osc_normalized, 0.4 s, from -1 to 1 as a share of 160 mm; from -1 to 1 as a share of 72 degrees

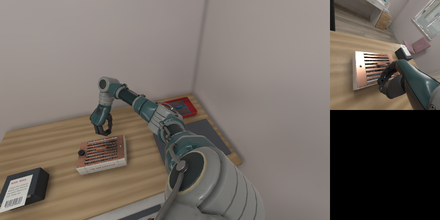R 540 -375 109, 0 0 -100, 3 100 0, 16, tips 15 30 124, 25 63 125, 6 58 125, -10 42 56, -22 42 51. Base. Head -64 44. Camera 89 -80 693, 31 -65 -69, -90 -43 0

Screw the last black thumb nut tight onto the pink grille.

[-0.351, 0.122, 0.011, 0.000, 0.003, 0.328, 0.97, 0.000, 0.000, 0.000, 0.000, 0.000, 0.000, 0.000, 0.000, 0.000, 0.000, 0.000, 0.000, 0.000, 0.000, 0.000, 0.000, 0.000, 0.000, 0.000, 0.000]
